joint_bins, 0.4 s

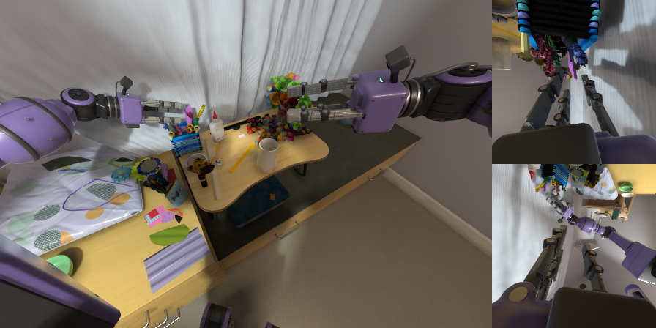R joints 113 85 -84 112 -1 41 -94, 537 2 1039, -9 97 -23, -100 -9 0, 39. L joints 23 81 7 86 137 -42 125, 659 429 881, 70 -58 -42, 55 81 -21, 32. Torso joints 321. Camera 206 21 1240, 61 17 -77, 27 -96 0

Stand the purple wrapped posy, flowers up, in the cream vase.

128 128 128 128 128 128 128 77 149 124 109 122 122 131 130 63 128
